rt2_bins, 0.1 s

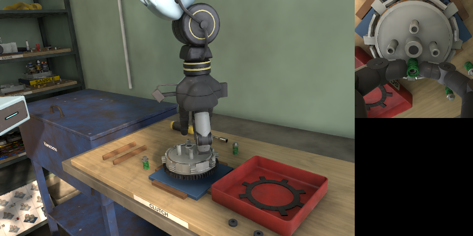R 727 5 91, 0 0 -100, -11 99 0, 12, tips 0 -20 158, 30 111 168, 0 15 160, -30 110 167. Camera 723 -590 371, -7 94 -32, 100 5 -7

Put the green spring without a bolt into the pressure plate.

0 128 128 128 128 128 128 255 128 128 128 128 128 128 128 128 128 128 128 128
